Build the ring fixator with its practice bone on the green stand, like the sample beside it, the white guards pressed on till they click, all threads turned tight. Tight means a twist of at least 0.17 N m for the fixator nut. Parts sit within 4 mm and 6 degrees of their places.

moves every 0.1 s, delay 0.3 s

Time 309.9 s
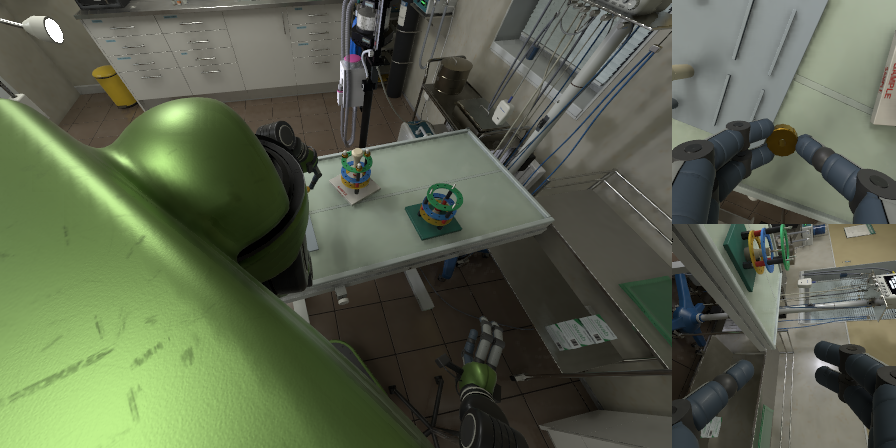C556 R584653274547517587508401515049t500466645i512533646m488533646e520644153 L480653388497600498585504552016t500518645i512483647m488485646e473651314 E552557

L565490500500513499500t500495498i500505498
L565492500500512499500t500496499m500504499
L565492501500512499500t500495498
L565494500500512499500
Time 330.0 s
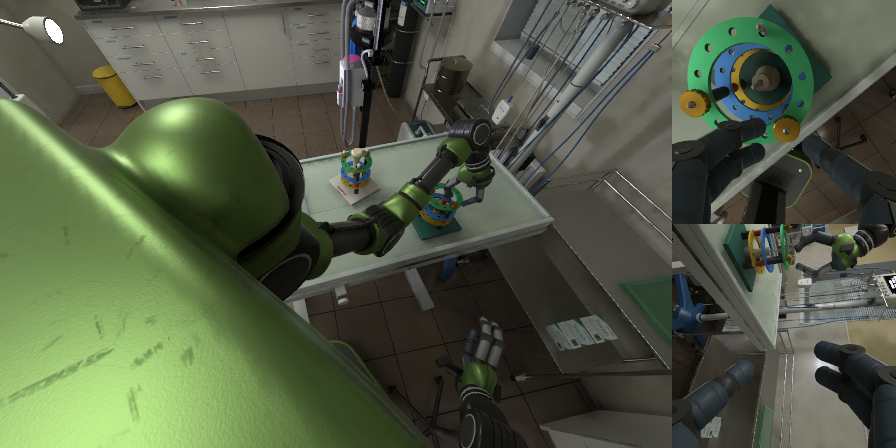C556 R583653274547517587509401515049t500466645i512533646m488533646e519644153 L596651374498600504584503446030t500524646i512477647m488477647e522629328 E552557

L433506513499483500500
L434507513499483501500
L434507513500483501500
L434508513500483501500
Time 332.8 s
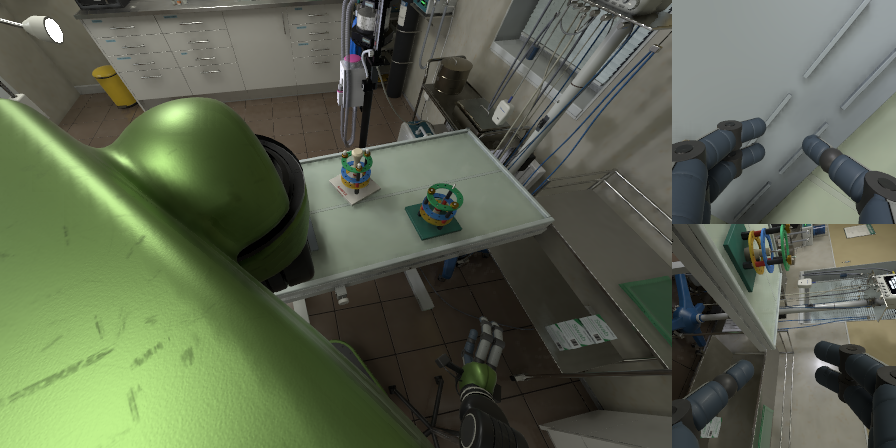C556 R584653274547517587508401515049t500466645i512533646m488533646e520644153 L439675408499600498565502576030t500524646i512477647m488477647e459647320 E552557

L437517512501483501500
L439519512501484501500
L443519511500485500500
L454519508500487500500
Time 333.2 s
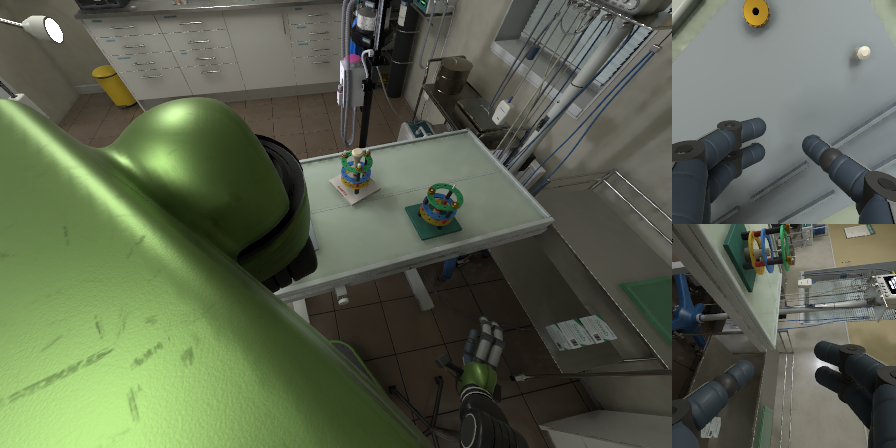C556 R584653274547517587508401515049t500466645i512533646m488533646e520644153 L413681414499600498546502589030t500524646i512477647m488477647e447640327 E552557

L467516506500490501500
L483511503501494501500
hold
hold
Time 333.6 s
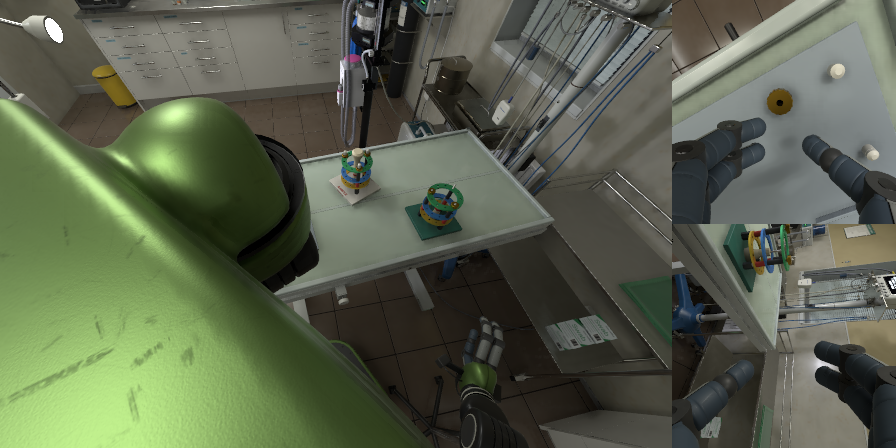C556 R584653274547517587508401515049t500466645i512533646m488533646e520644153 L396687417500600497531503595030t500524646i512477647m488477647e440634331 E552557

hold
hold
hold
hold
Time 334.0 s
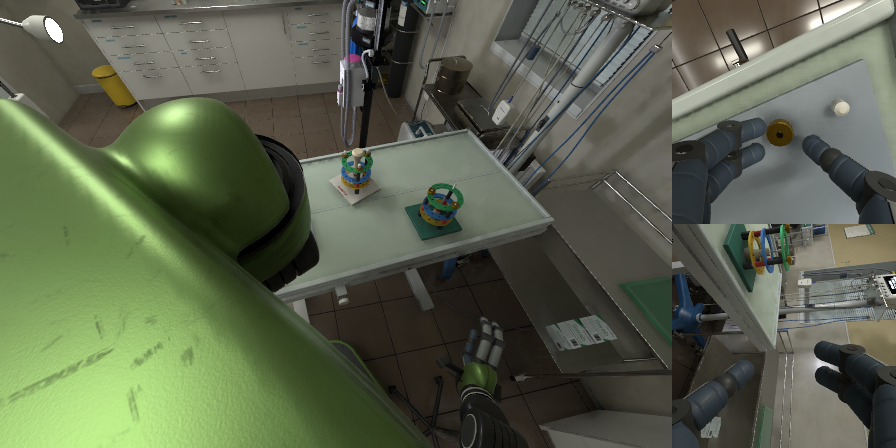C556 R584653273547517587508401515049t500466645i512533646m488533646e520644153 L391690418500600498526502597030t500524646i512477647m488477647e438632333 E552557

L501499499
L502499499
hold
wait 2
L500503498
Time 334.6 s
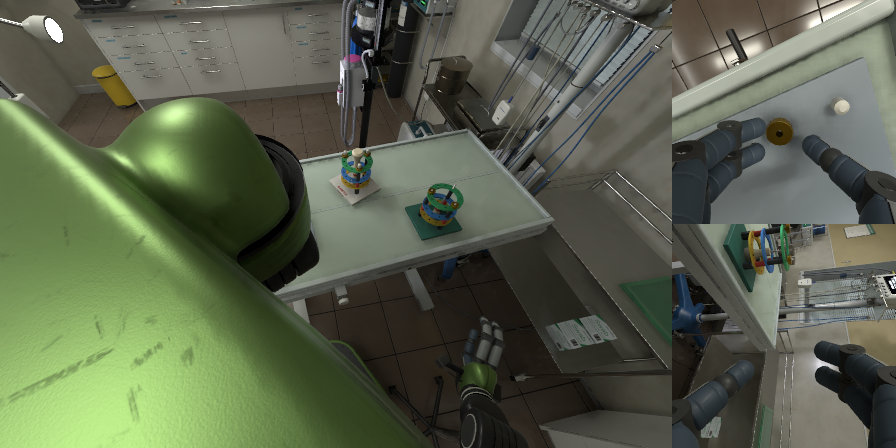C556 R584653273547517587508401515049t500466645i512533646m488533646e520644153 L392691419499600498526502597030t500524646i512477647m488477647e438633332 E552557

L500508497
L500513497
L500513498
L500509499
hold
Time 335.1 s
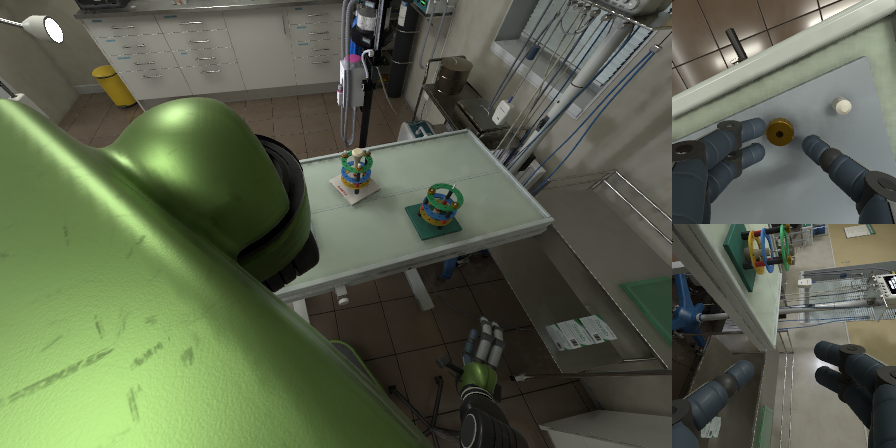C556 R584653274547517587508401515049t500466645i512533646m488533646e520644153 L392692418500600498526502597030t500524646i512477647m488477647e438633332 E552557

L501500499
Lt500496500i500505500m500505500
Lt500495500i500506500m500506500
Lt500495500i500506500
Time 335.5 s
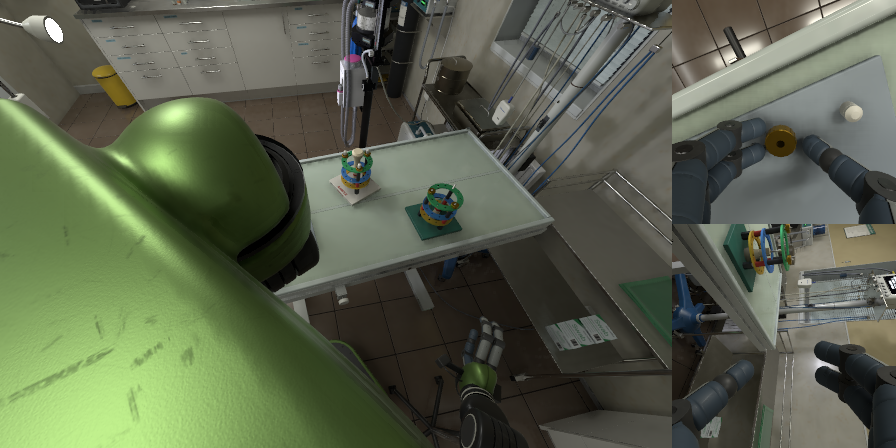C556 R584653274547517587508401515049t500466645i512533646m488533646e520644153 L392695418500600498526502597030t500524645i512477647m488477647e438633332 E552557

Lt500495500i500506500m500506500
Lt500495500i500506500m500506500
Lt500495500i500506500m500506500
Lt500498499i500503499m500502499
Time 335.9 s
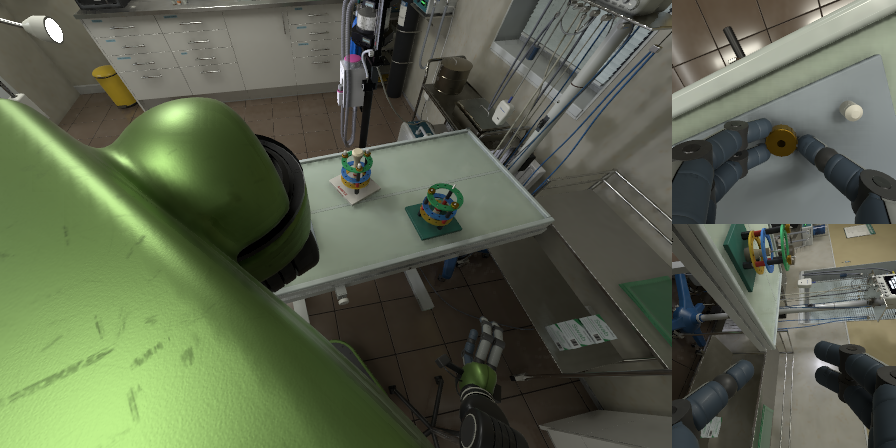C556 R584653274547517587508401515049t500466645i512533646m488533646e520644153 L392695418500600498526502597019t500519645i512483647m488483647e438633332 E552557

Lt500495498i500504498m500503498
L500499499t500493497i500506497m500504498
L500494499
L500488499t500493498m500505499
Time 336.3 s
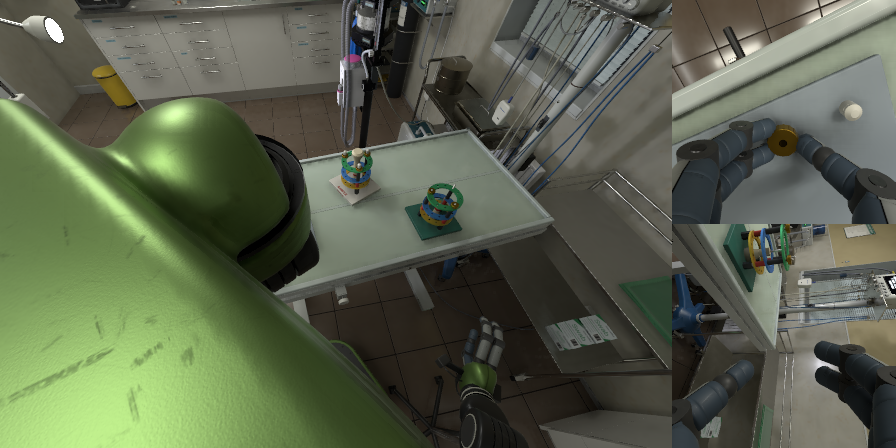C556 R584653274547517587508401515049t500466645i512533646m488533646e520644153 L392695418499600498526502597016t500518646i512485648m488485647e438633332 E552557

L500482499m500505498
L500481499
L500485499
hold
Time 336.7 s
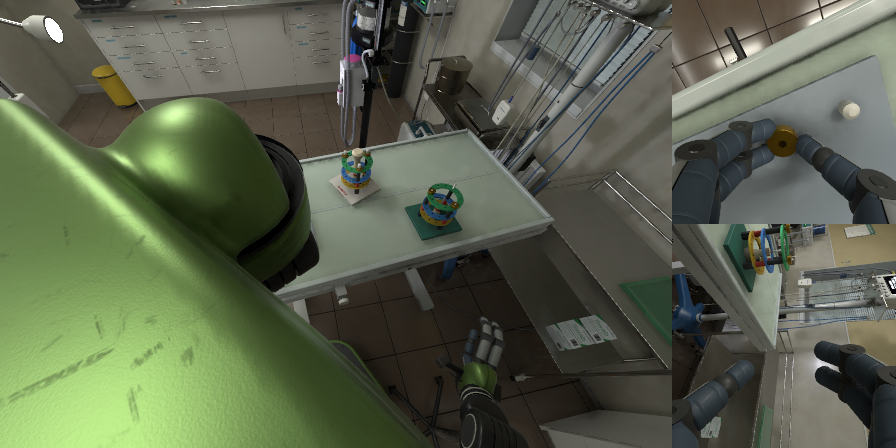C556 R584653273547517587508401515049t500466645i512533646m488533646e520644153 L392693418500600498526502597015t500517645i512485647m488486647e438633332 E552557

L501497500499499500500
hold
hold
hold
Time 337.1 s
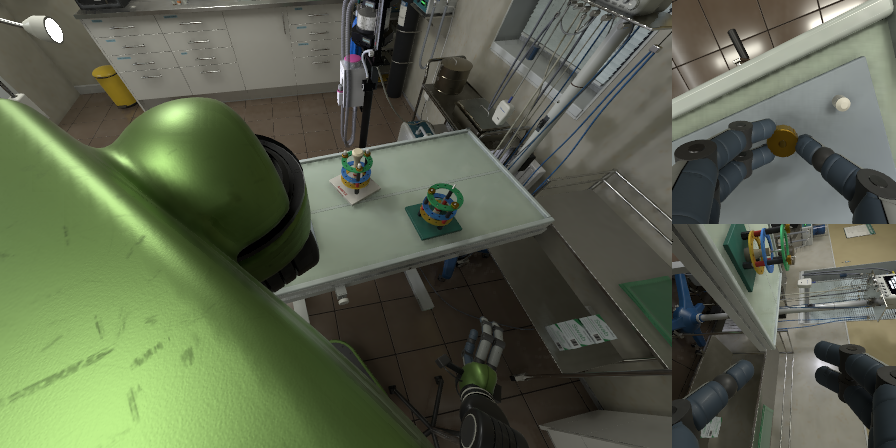C556 R584653274547517587508401515049t500466645i512533646m488533646e520644153 L392689418499600498525502597015t500517645i512485647m488486646e438633332 E552557

L504484498501502500500
L510469497501504500500
L522456497500506500500
L535453495500506500500
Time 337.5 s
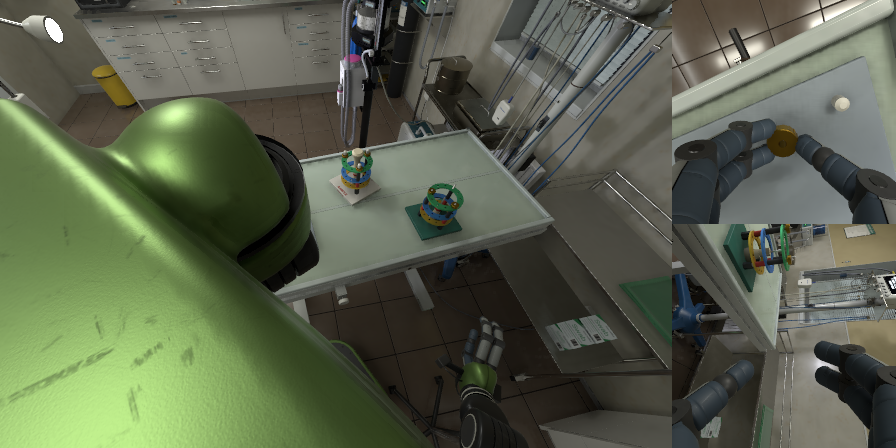C556 R584653273547517587508401515049t500466645i512533646m488533646e520644153 L392688418499600497525503597015t500517645i512485647m488486646e438633332 E552557

L547456494500507500500
L556461493500507500500
L561467493499508500500
L563471493499507500500
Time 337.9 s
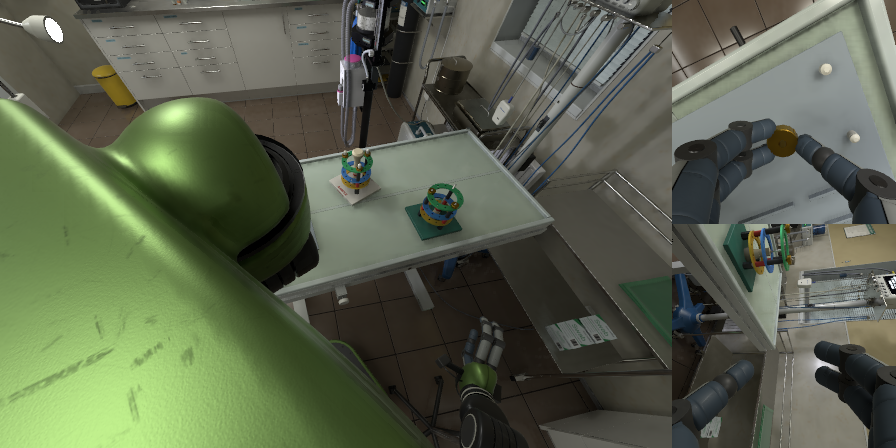C556 R584653273547517587508401515049t500466645i512533646m488533646e520644153 L403673417499600498532502595015t500517645i512485647m488486646e443636330 E552557

L564476493499507499500
L565479493500507499500
L566481493500508499500
L567482493500508499500
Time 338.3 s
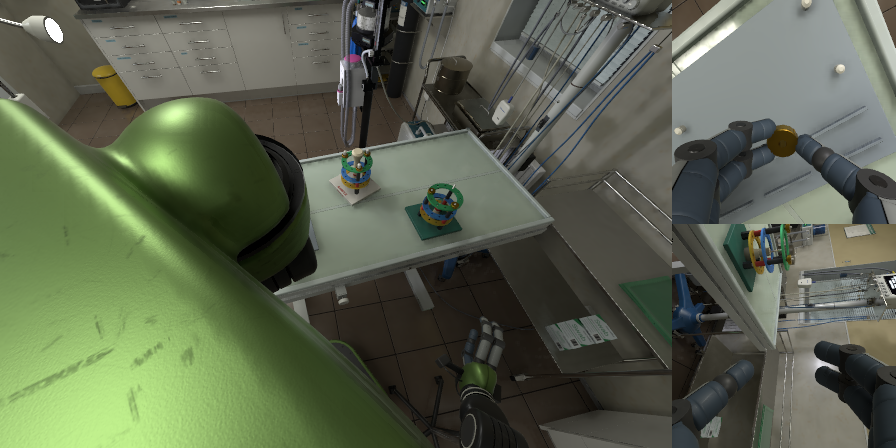C556 R584653274547517587508401515049t500466645i512533646m488533646e520644153 L424662414498600498541503591015t500517645i512485647m488486646e452641328 E552557

L567484492500507499500
L567486492500507500500
L567487492500507500500
L567488492500508500500
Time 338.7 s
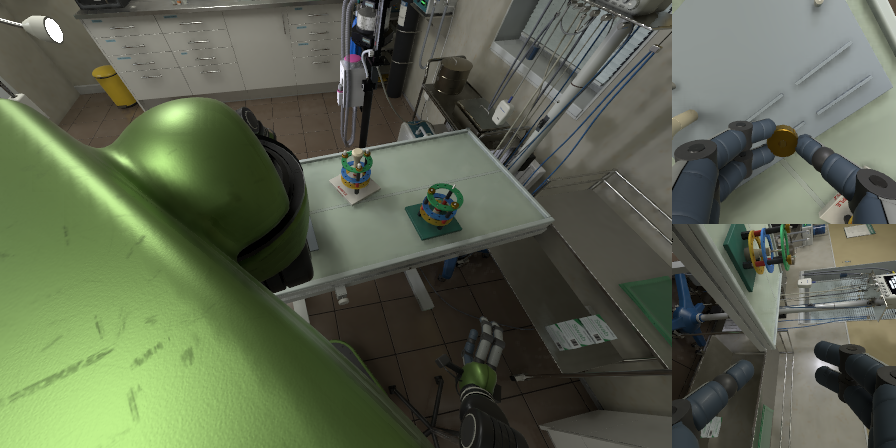C556 R584653274547517587508401515049t500466645i512533646m488533646e520644153 L444657412498600498548502588015t500517645i512485647m488486646e459643327 E552557

L567488492500508499500
L567489492500507499500
L567491492500507499500
L568492492500507499500
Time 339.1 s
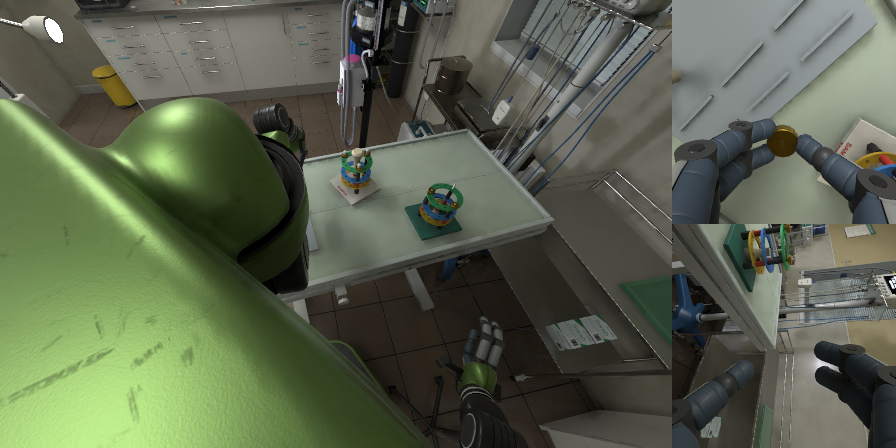C556 R584653274547517587508401515049t500466645i512533646m488533646e520644153 L471652410498600499557502582015t500517645i512485647m488486646e470645326 E552557

L568492492500507500500
L568492492500507500500
L567493492500508500500
L567494492500508499500
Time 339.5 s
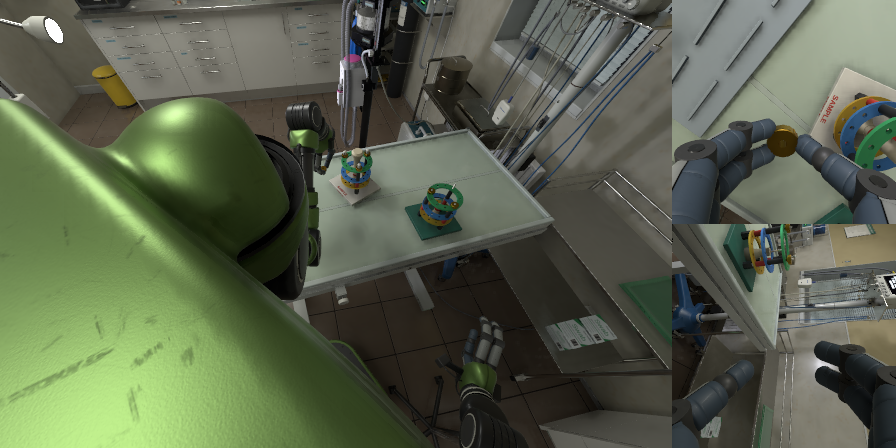C556 R584653274547517587508401515049t500466645i512533646m488533646e520644153 L495649407498600499564502577015t500517645i512485647m488486646e478645326 E552557

L567495492500507499500
L568495492500507499500
L568496492500507499500
L568496492500508499500
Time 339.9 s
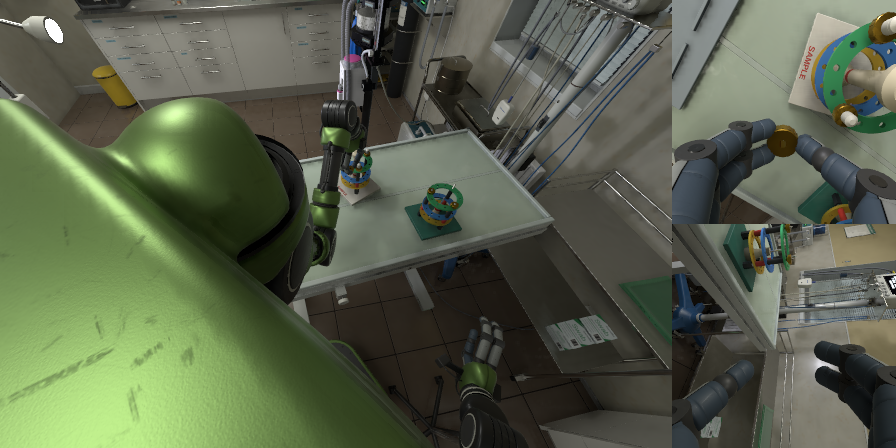C556 R584653274547517587508401515049t500466645i512533646m488533646e520644153 L519648404498600499570503571015t500517645i512485647m488486646e488644327 E552557

L567497492500507499500
L567497492500507500500
L567498492501507500500
L568499492501508499500
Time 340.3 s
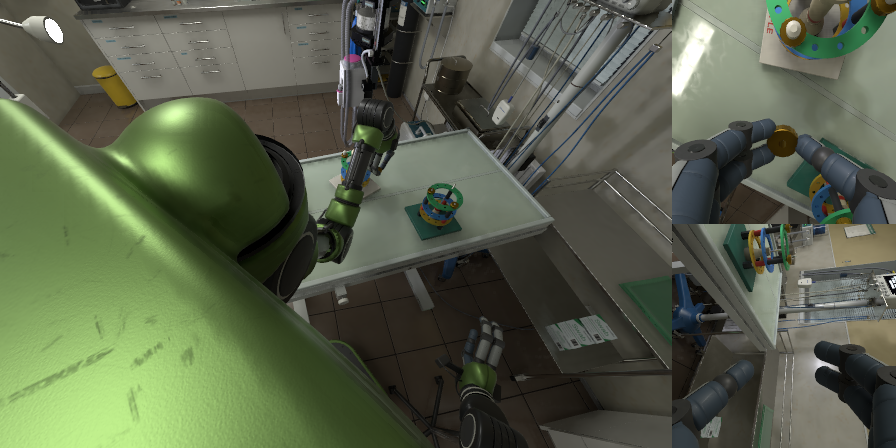C556 R584653274547517587508401515049t500466645i512533646m488533646e520644153 L540647402498600498576503565015t500517645i512485647m488486646e495641328 E552557

L568500492501508499500t500493497i500506498m500504499
L567501492500507499500
L567502492500507499500
L567503492500507499500
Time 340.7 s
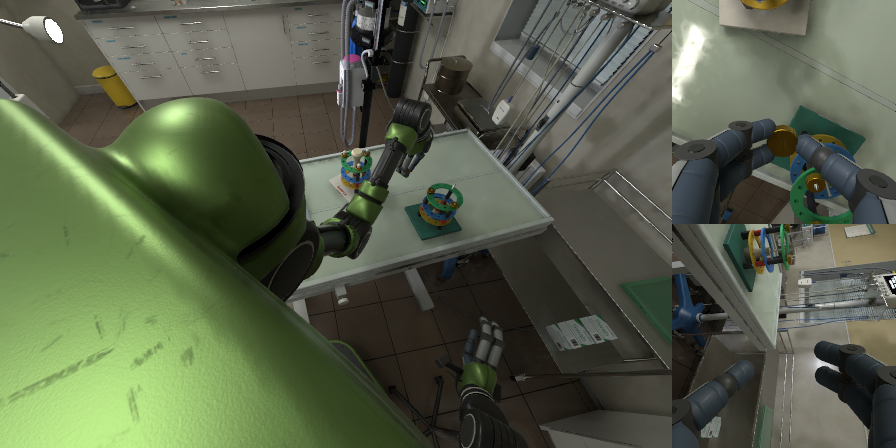C556 R584653274547517587508401515049t500466645i512533646m488533646e519644153 L567647399498600499582502557015t500517645i512485647m488486646e509635330 E552557

L565505492501507499500
L561507493501507499500
L549509494501506499500
L536509496500504499500
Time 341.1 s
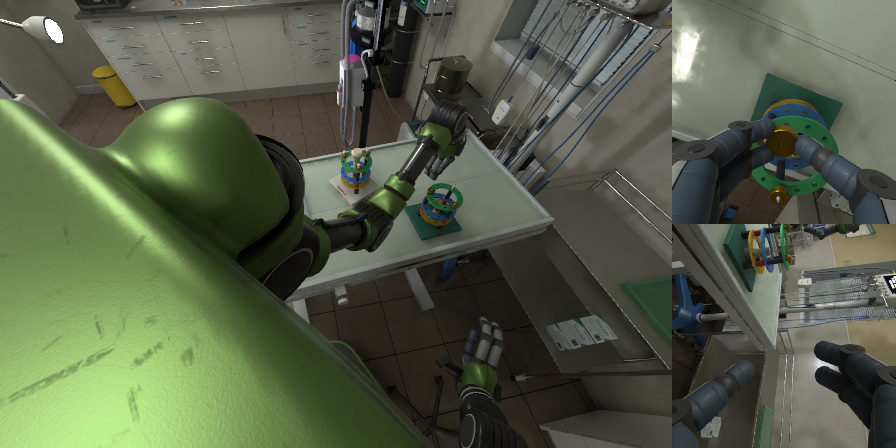C556 R583653273547517587508401515049t500466645i512533646m488533646e519644153 L591648397498600499587503550015t500517645i512485647m488485647e522626331 E552557

L519507497
hold
hold
hold
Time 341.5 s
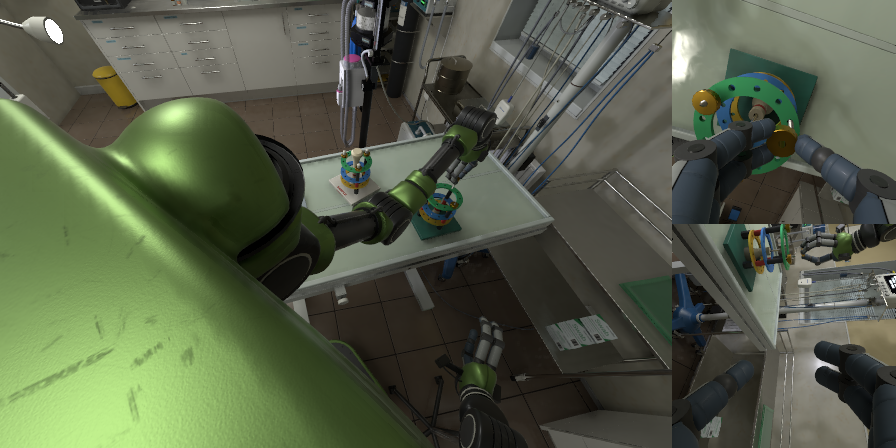C556 R583653273547517587509401515049t500466645i512533646m488533646e519644153 L604651395498600499589502545015t500517645i512485647m488485647e528621332 E552557

hold
L499499500
hold
L499501500500501501500
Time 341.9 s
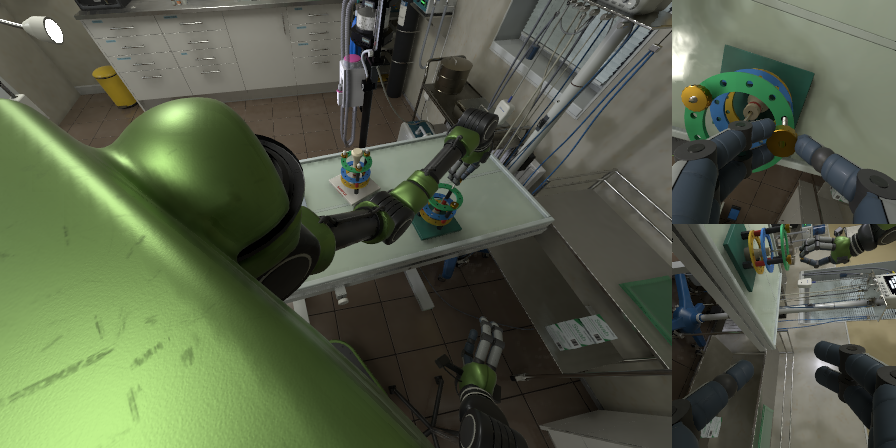C556 R583653273547517587509401515049t500466645i512533646m488533646e519644153 L606652395498600499589502545015t500517645i512485647m488485647e529620332 E552557

L499506501498501502500
L499510502
L499512501498500502500
L499514500
L499516500
L499514499
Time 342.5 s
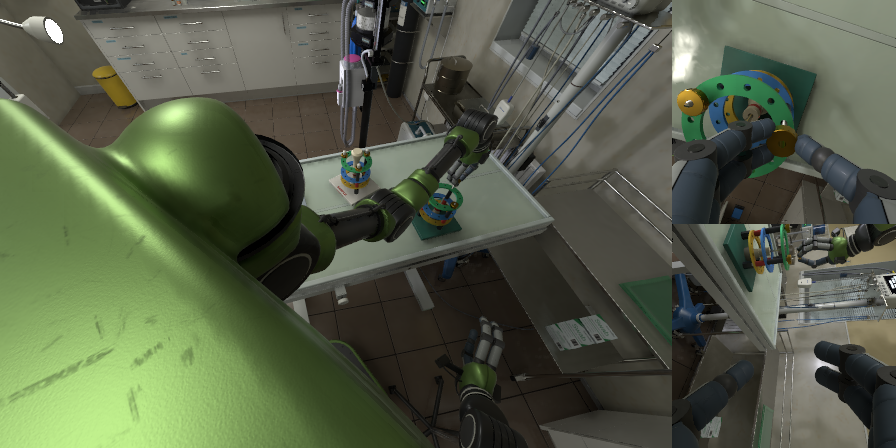C556 R583653273547517587508401515049t500466645i512533646m488533646e519644153 L605655395496600497590505544015t500517645i512485647m488485647e529618333 E552557

L499509499
L499503499
hold
hold
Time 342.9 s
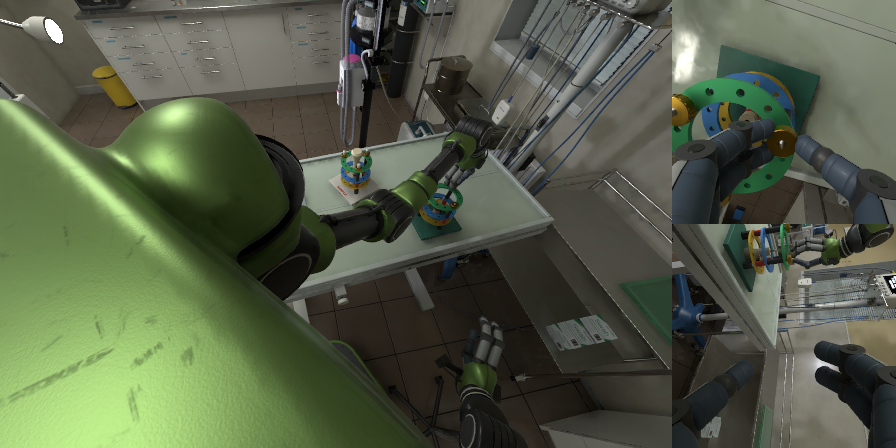C556 R583653273547517587508401515049t500466645i512533646m488533646e519644153 L605660396495600497590506544015t500517645i512485647m488485647e529619332 E552557

Lt500497499i500504499m500503499
Lt500499500i500501500m500501500
Lt500501500i500498500m500498500
Lt500503500i500497500m500497500
Lt500504500i500496500m500496500
Lt500506500i500493500m500492500
hold
Lt500502500i500496499m500496499
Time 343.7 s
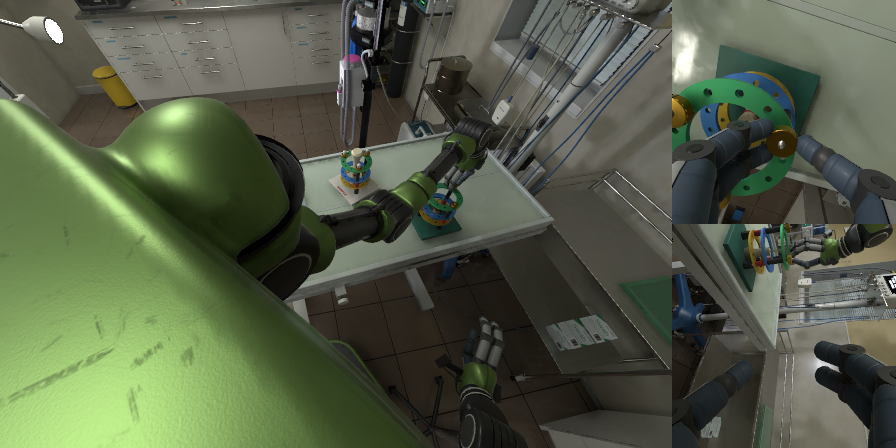C556 R583653273547517587509401515049t500466645i512533646m488533646e519644153 L605660396496600497590505544019t500519645i512482647m488483647e529619332 E552557

Lt500501500i500499499
hold
hold
hold
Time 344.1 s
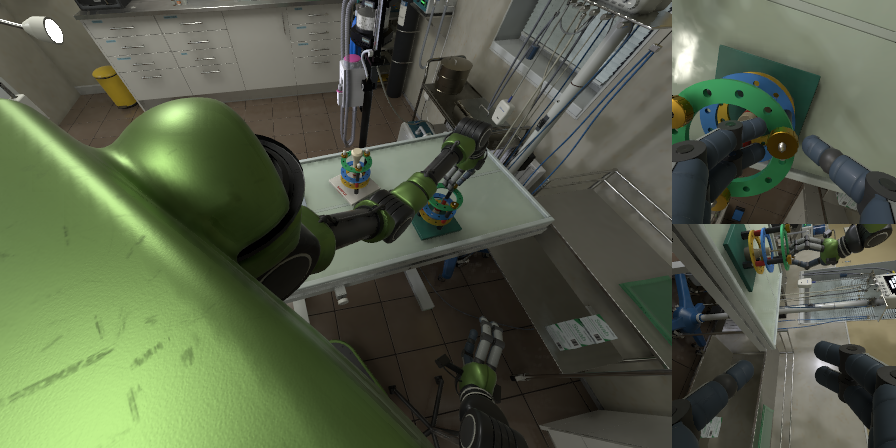C556 R583653273547517587508401515049t500466645i512533646m488533646e519644153 L605660396496600497590505544030t500524645i512477646m488477646e529619332 E552557

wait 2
L499498499501499499500t500501500i500499500m500499500
L498498499502498498500
L498499499503497497500
L498499499503497497500
L498499499502497497500
hold
L499499500
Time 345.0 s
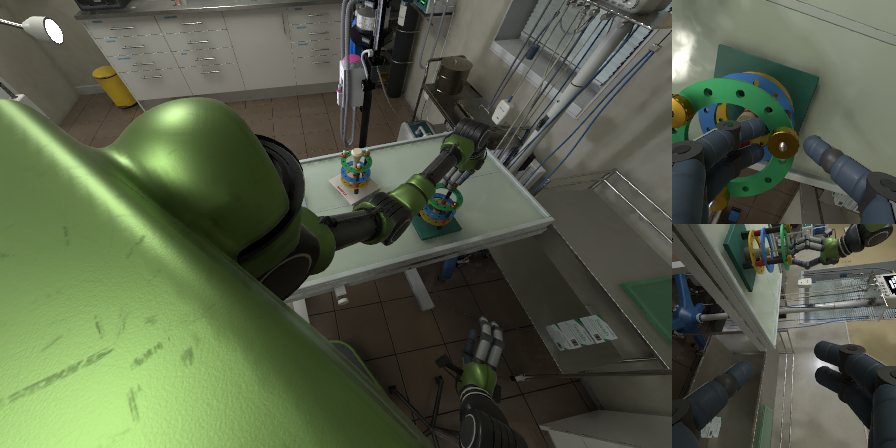C556 R583653273547517587509401515049t500466645i512533646m488533646e519644153 L605660396498600499589503546032t500525645i512476646m488477646e528621331 E552557

hold
hold
hold
hold
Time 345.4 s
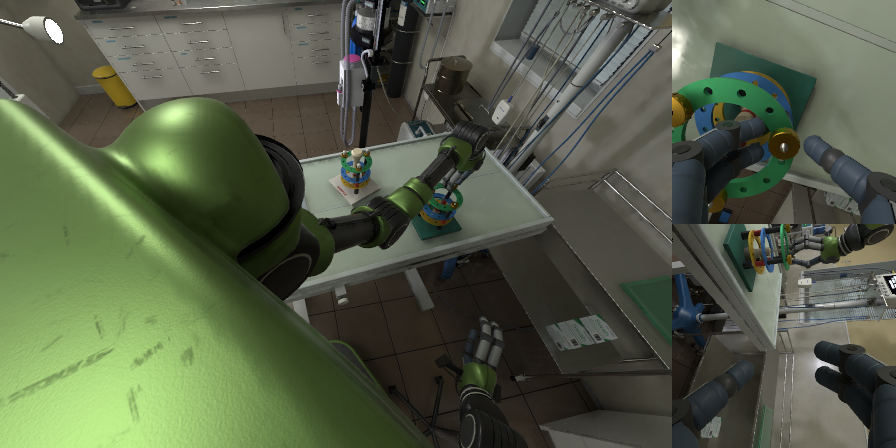C556 R583653273547517587508401515049t500466645i512533646m488533646e519644153 L605660396500600500588500548032t500525645i512476646m488476646e527623330 E552557

hold
L498498499
hold
L498499499
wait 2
L501500498t500496500i500505500m500504500
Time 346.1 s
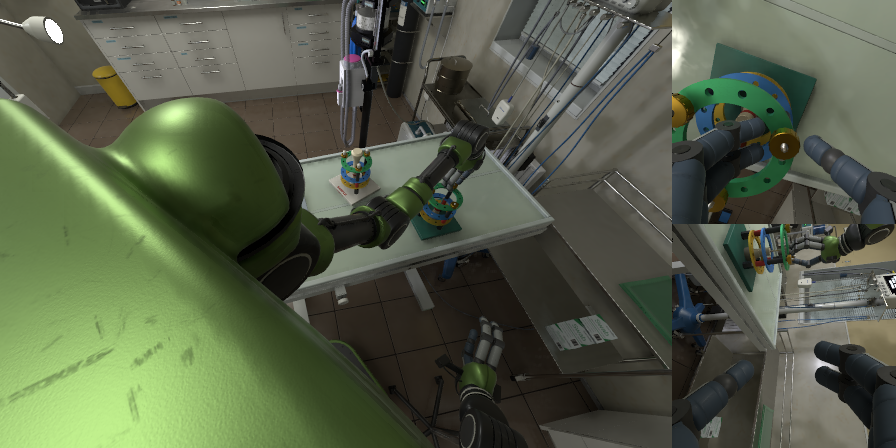C556 R583653273547517587508401515049t500466645i512533646m488533646e519644153 L605660396500600500588500548032t500525645i512476646m488476646e527623330 E552557

L502500498
hold
Lt500496500i500505500m500504500
Lt500496500i500505500m500504500
L499499499500503500500t500496500
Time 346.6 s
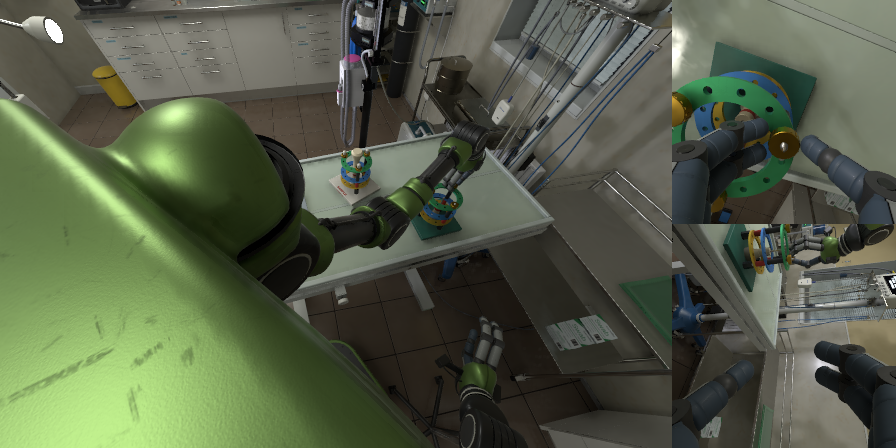C556 R583653273547517587508401515049t500466645i512533646m488533646e519644153 L605660395500600500588500548025t500522645i512480646m488480646e527623330 E552557

L499499499500523501500t500496500i500505500m500504500
L499499499500545501500t500501500i500499500m500504500
L499499500500561500500t500499500i500501500m500499500
L499500500500566499500t500496499i500503499m500501500
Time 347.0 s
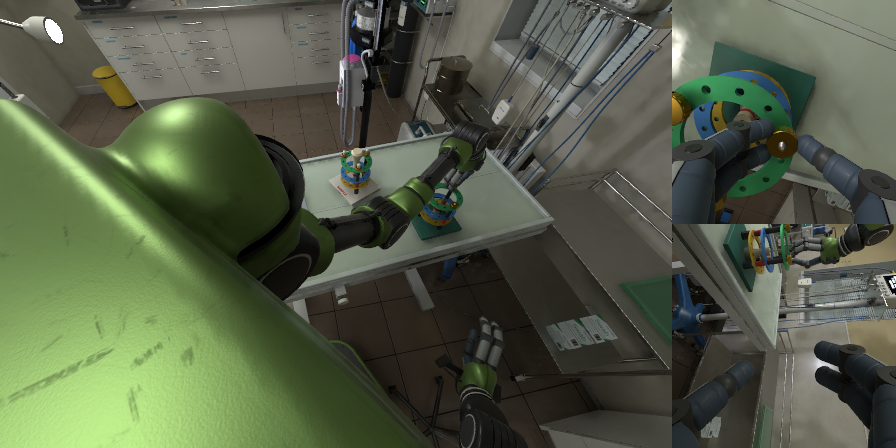C556 R583653273547517587508401515049t500466645i512533646m488533646e519644153 L605660395500600500589500546018t500518645i512484647m488483646e527623330 E552557

L499499500499565499500t500492497i500506498m500502499
L500499499499562499500t500491497i500507498m500505499
L500498499499548499500t500497499i500502499m500502499
L499497498500530499500t500503501i500498501m500499500
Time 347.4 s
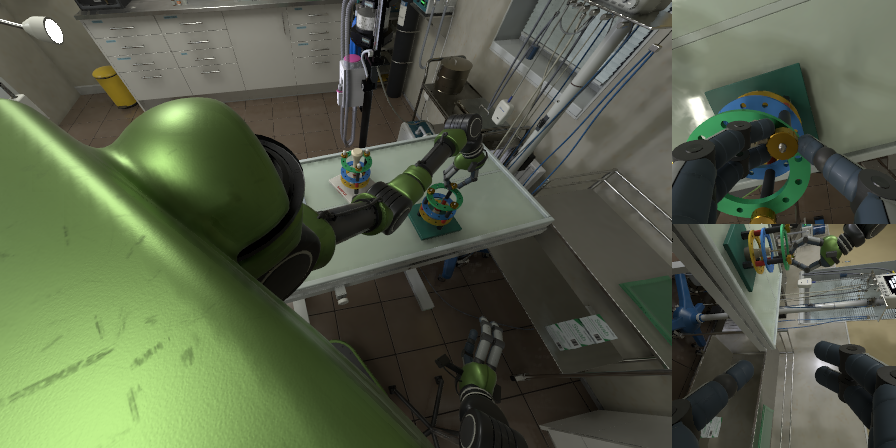C556 R583653273547517587508401515049t500466645i512533646m488533646e519644153 L605660395499600501597501478018t500518645i512484647m488483646e528616336 E552557

L498497498500514500500t500504501i500496501m500498500
Lt500505500i500495500m500496500
L499499500500487500500t500505500i500495500m500495500
L499500499500466500500t500505500i500493500m500494500
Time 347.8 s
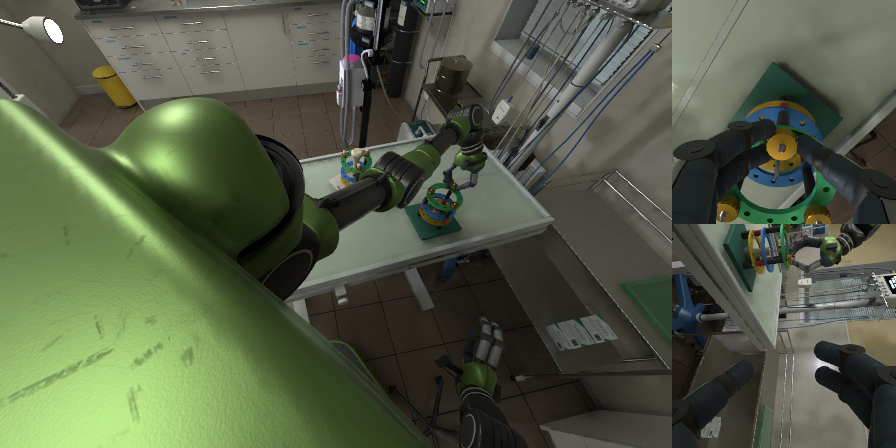C556 R583653273547517587509401515049t500466645i512533646m488533646e519644153 L605660395500600501572500431018t500519645i512484647m488483646e533601344 E552557

L499500499500448500500i500495500
L499499498500439500500
L499499498501435499500t500495500i500506499m500505500
L499499498501433499500i500506500m500505500
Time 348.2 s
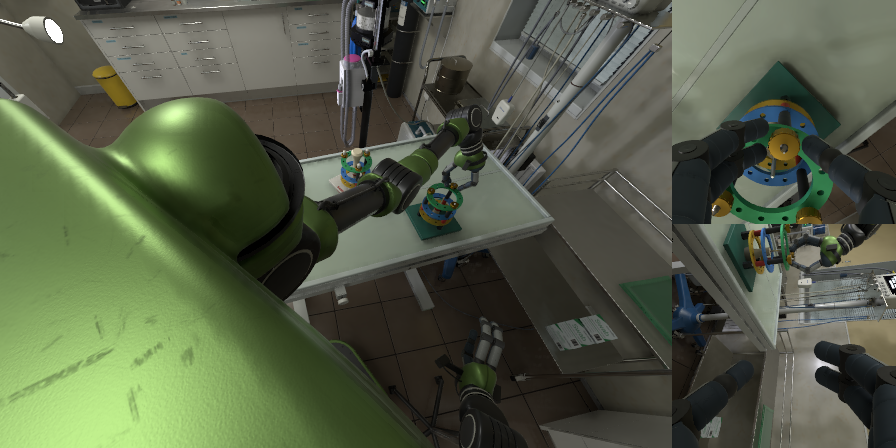C556 R583653273547517587509401515049t500466645i512533646m488533646e519644153 L605660395499600500590501456030t500525646i512477647m488477646e530609341 E552557

L501499498501441499500
L501498499501460499500t500495500i500505500m500505500
L501499499501479499500t500499500i500506500m500505500
Li500506500
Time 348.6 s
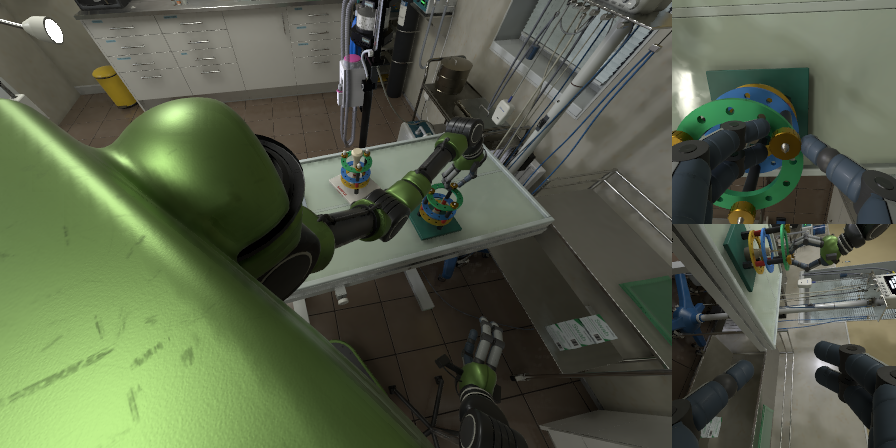C556 R583653273547517587508401515049t500466645i512533646m488533646e519644153 L605660395499600500595501531023t500521646i512481647m488481646e527622332 E552557

L499499499500508500500t500501500i500501500m500502500
L498499499500532501500t500494498i500502498m500501499
L498500499500553501500t500490497i500504498m500503499
L499499500500564500500t500488496i500507497m500505498
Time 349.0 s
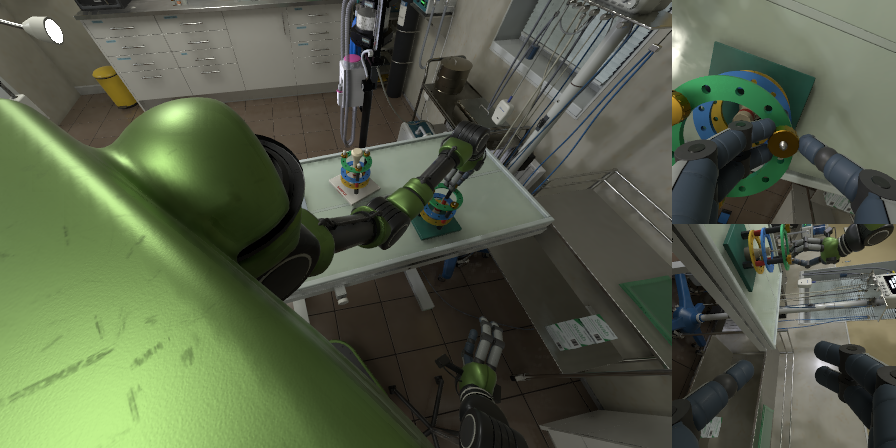C556 R583653274547517587509401515049t500466645i512533646m488533646e519644153 L605660395500600501588500548019t500520646i512485647m488484647e527623330 E552557

L500499499499566500500t500490497
L499498499499564499500t500492497i500507498m500506498
L499498499499558499500t500495499i500505499m500504499
L499498499499541499500t500499500i500501500m500501500
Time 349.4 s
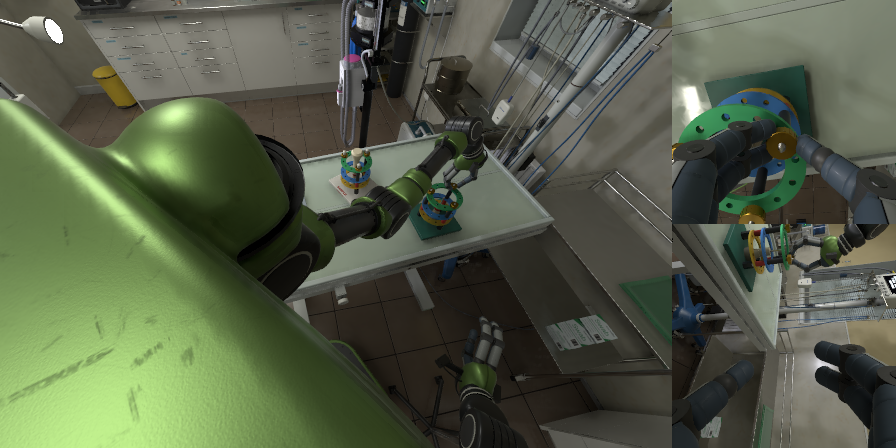C556 R583653273547517587509401515049t500466645i512533646m488533646e519644153 L605660395499600501598502480015t500517645i512485646m488485646e528615337 E552557

L499498499499524500500t500501500i500499500m500499500
Lt500502500i500497500m500498500
L499499499500499500500t500503500i500496500m500496500
L499499499500479500500t500504500i500494500m500495500
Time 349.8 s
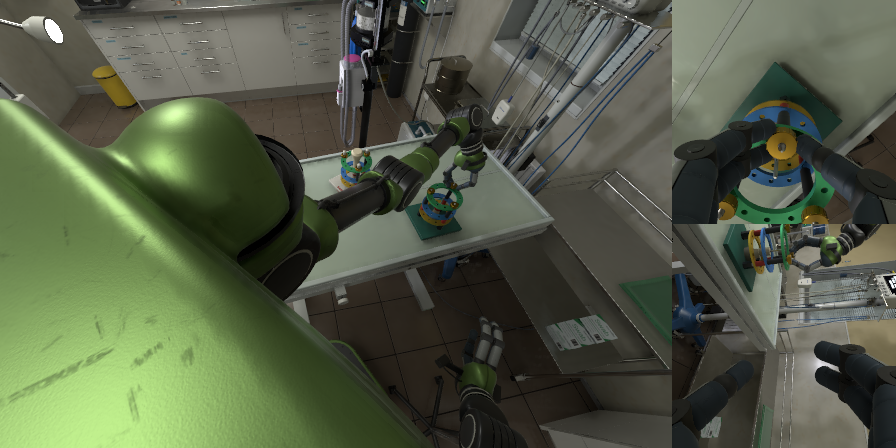C556 R583653273547517587508401515049t500466645i512533646m488533646e519644153 L605660395500600501573501431017t500518645i512484647m488484647e533600344 E552557

L499499499500459500500t500506500i500494500m500493500
L499499498500443500500t500504500i500495500m500495500
L499499498501436499500t500497500i500503500m500503500
L499499498501433499500i500506500
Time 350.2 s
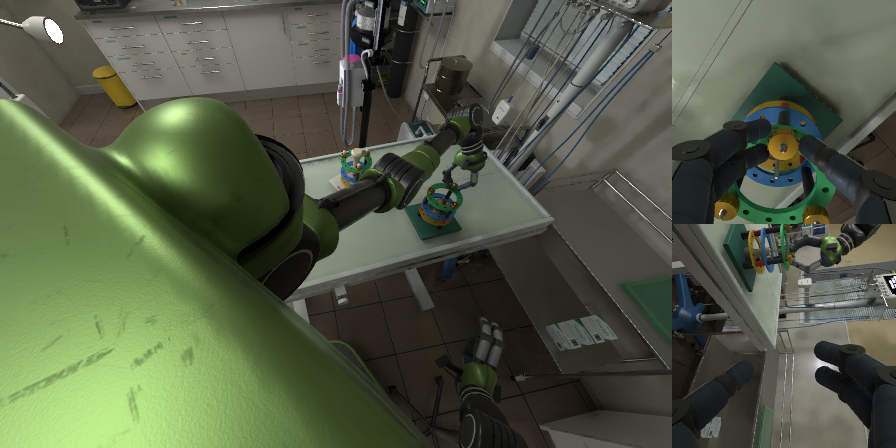C556 R583653273547517587509401515049t500466645i512533646m488533646e519644153 L605660396499600500584501446026t500522646i512479647m488479647e531606342 E552557

L500499498501434499500t500495500i500506500
L501499498500449499500t500495500i500506500m500505500
L501499499501468499500t500499500i500506500m500505500
Li500501500m500505500
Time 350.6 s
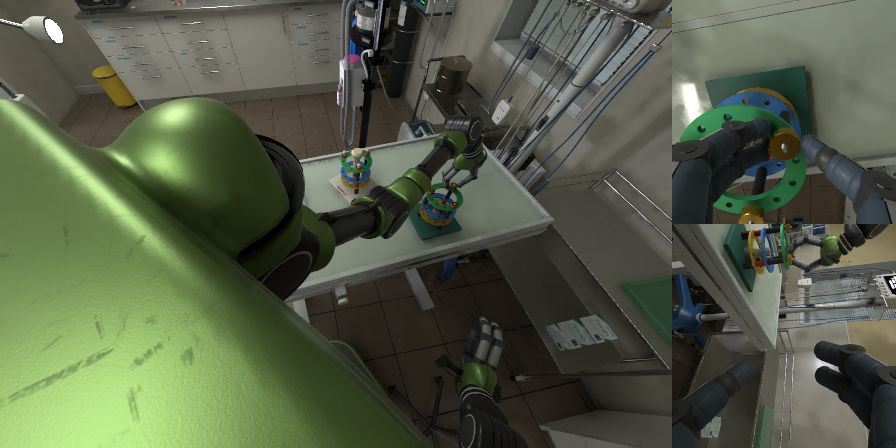C556 R583653273547517587508401515049t500466645i512533646m488533646e519644153 L605660396499600500599501512023t500521646i512481647m488481647e527619335 E552557

L499499499t500497499i500502499m500501499
L498499499500517500500t500492497i500503498m500502498
L499499499499541501500t500490497i500505498m500504498
L499499500499559501500m500505498
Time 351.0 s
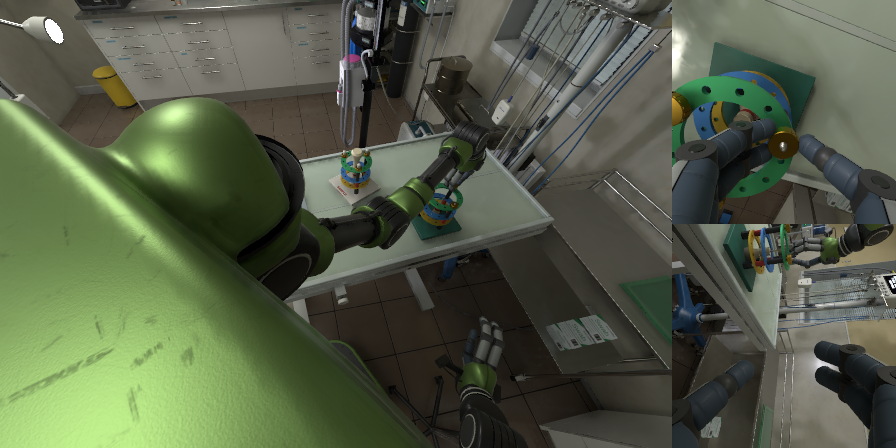C556 R583653274547517587509401515049t500466645i512533646m488533646e519644153 L605660396500600501588500548019t500520646i512485647m488484647e527623330 E552557

L499499500500566500500i500506498m500506498
L499498499499566499500t500492497i500507498m500507498
L499498499499563499500
L499498499499552499500t500496499i500504499m500503499
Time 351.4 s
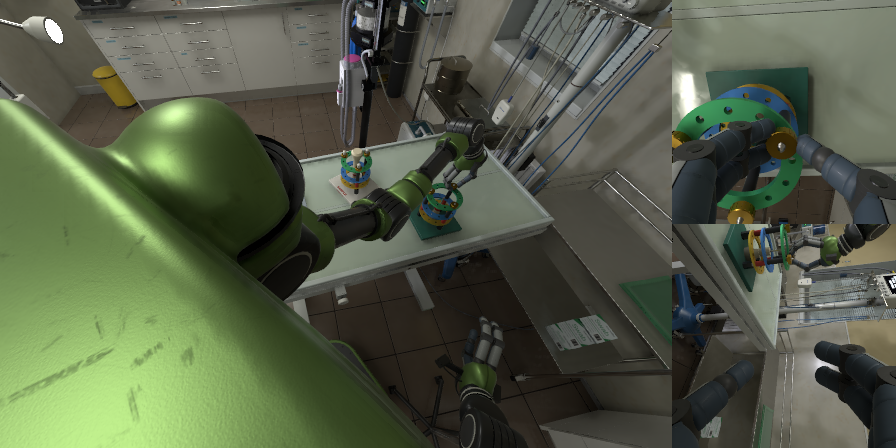C556 R583653273547517587508401515049t500466645i512533646m488533646e519644153 L605660395498600501600502492016t500517645i512484647m488483646e528617336 E552557

L499498499499534499500t500500501i500499500m500499500
L499498498499517499500t500502500i500498500m500498500
Lt500503500i500497500m500497500
L499499499500491500500t500504499i500496500m500496500
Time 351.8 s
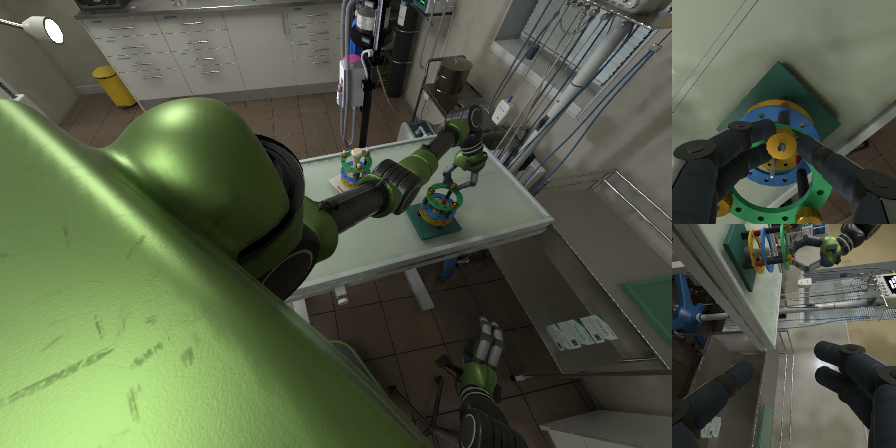C556 R583653273547517587508401515049t500466645i512533646m488533646e519644153 L605660395499600501577501436017t500518645i512485647m488483646e532605343 E552557

L499499499500471500500t500505500i500493500m500495500
L499500499500452500500
L499499498500440500500t500503500m500497500
L499499498501435500500t500495500i500506500m500505500
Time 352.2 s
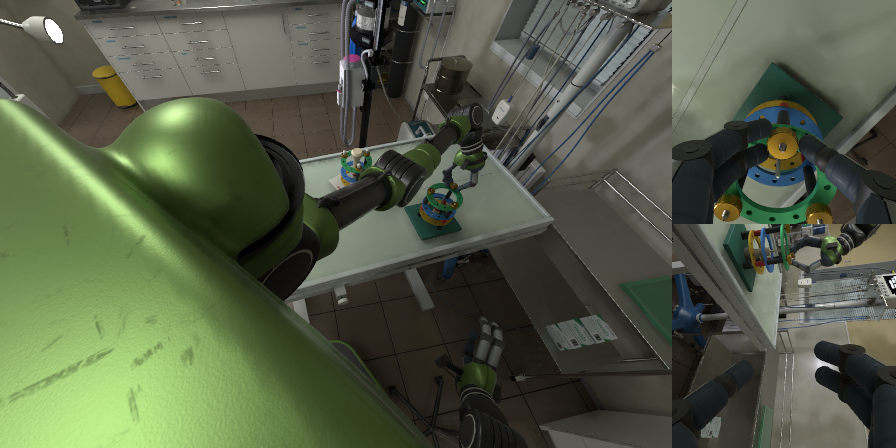C556 R583653273547517587508401515049t500466645i512533646m488533646e519644153 L605660395500600500575500434024t500521645i512481647m488480646e533600344 E552557

L499499498501433500500t500495500i500506500m500505500
L500499498501438499500
L501499499501456499500t500495500i500506500m500505500
L501499499501476499500t500499500i500506500m500505500
